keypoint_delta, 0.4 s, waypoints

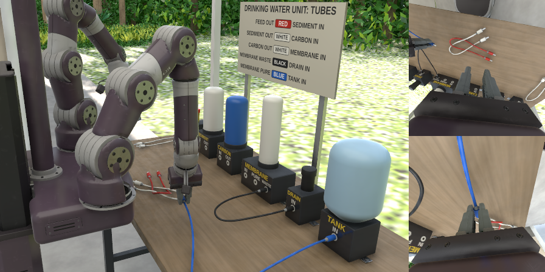R -54 574 1088, -6 94 34, -97 3 -25, 13. L -239 385 1335, 29 95 -9, -41 21 89, 29. Base. Camera 636, 1 32 95, 100 -2 0

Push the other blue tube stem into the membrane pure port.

R518484593546507442571510469 L500500501 B500500500
